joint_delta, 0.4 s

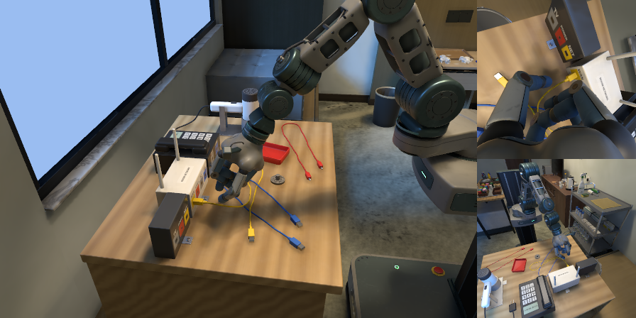R joints -27 12 26 116 -3 8 85, 671 213 87, 47 17 -87, 36 -93 1, 25, tips 0 -24 157, -16 0 127, 0 20 157, 23 0 96. Torso joints 565. Camera 493 912 638, 16 -83 -54, -99 -17 -3

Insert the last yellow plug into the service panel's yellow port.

R565478498511392516331500t500500500i496500496m500500500r501500502
